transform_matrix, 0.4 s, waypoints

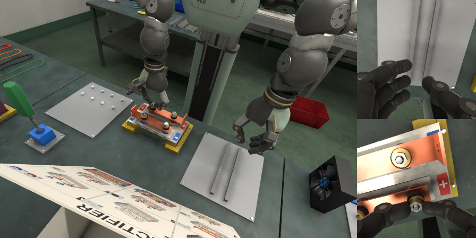R 482 -46 73, 0 1 -100, -20 -98 -1, 13, tips 0 -16 129, 23 102 129, 0 14 130, -23 101 130. L 525 281 139, 1 -2 -100, 6 -100 2, 14, tips 0 16 145, 23 -15 146, 0 -15 147, -23 -15 146. Base. Camera 903 200 517, -66 -23 -72, -44 89 12
right matrix: 0.981 -0.195 0.002 0.482 -0.195 -0.981 0.009 -0.046 0.001 -0.009 -1.000 0.073; gripper: 0.013; thumb: 0.000 -0.016 0.129; index: 0.023 0.102 0.129; middle: 0.000 0.014 0.130; ring: -0.023 0.101 0.130
left matrix: 0.998 0.056 0.014 0.525 0.056 -0.998 -0.017 0.281 0.013 0.018 -1.000 0.139; gripper: 0.014; thumb: 0.000 0.016 0.145; index: 0.023 -0.015 0.146; middle: 0.000 -0.015 0.147; ring: -0.023 -0.015 0.146
base: 0.000 0.000 0.000

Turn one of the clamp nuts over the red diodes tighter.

right matrix: 0.981 -0.195 0.003 0.482 -0.195 -0.981 0.009 -0.046 0.001 -0.009 -1.000 0.073; gripper: 0.000; thumb: 0.000 -0.013 0.128; index: 0.023 0.102 0.130; middle: 0.000 0.008 0.128; ring: -0.023 0.102 0.129
left matrix: 0.998 0.055 0.014 0.525 0.055 -0.998 -0.016 0.281 0.013 0.017 -1.000 0.139
